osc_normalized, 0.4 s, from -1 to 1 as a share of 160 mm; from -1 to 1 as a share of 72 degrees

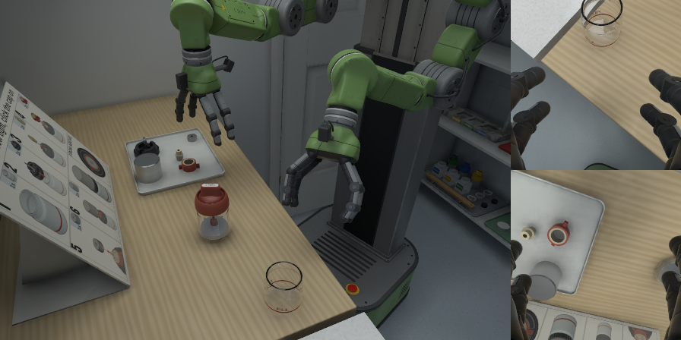R 530 -119 153, 0 0 -100, 0 100 0, 126, tips 18 -74 147, 18 74 147, -18 74 147, -18 -74 147. L 525 219 116, 58 25 -77, 31 -95 -8, 92, tips 18 55 147, 18 -53 147, -18 -53 147, -18 53 147. Base. Camera 962 533 571, -55 -61 -58, -74 68 -1

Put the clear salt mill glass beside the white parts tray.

[0.006, 0.000, -0.003, 0.000, 0.000, 0.000, -1.00, 0.000, 0.000, 0.000, 0.000, 0.000, 0.000, 0.000, 0.000, 0.000, 0.000, 0.000, 0.000, 0.322, 0.076, -0.196, 0.024, -0.206, 0.044, -0.34, 0.000, -0.035, -0.002, 0.000, -0.016, -0.001, 0.000, -0.016, 0.000, 0.000, 0.016, 0.000, 0.000, 0.000, 0.000]
